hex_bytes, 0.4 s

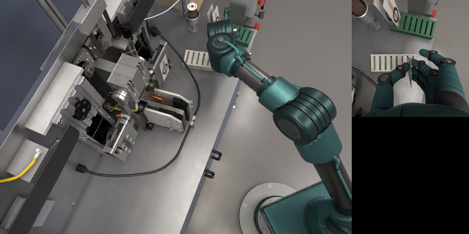R 104 880 622, 13 88 45, 98 -4 -20, 0, tips 0 -10 144, 35 27 147, 12 6 145, -12 6 145, -35 5 144. Camera 1035, -9 94 34, 100 10 0

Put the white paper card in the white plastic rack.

8128018177FF80A7FEFFF800800800800800800800800800800800800800800800
